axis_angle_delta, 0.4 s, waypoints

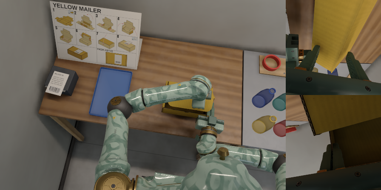R 492 -84 115, 98 -5 -17, 6 100 5, 2. L 497 -27 167, 21 -23 -95, 98 2 21, 60. Base. Camera 87 168 1179, 36 5 -93, 15 -99 1

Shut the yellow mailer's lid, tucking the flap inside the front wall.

right position: -0.2 0.0 0.0; rotation: 0.98 0.19 0.01 0.5; gripper: 1.2
left position: 0.1 0.1 -0.2; rotation: 0.63 -0.75 0.20 0.3; gripper: 6.0
base: 0.0 0.0 0.0
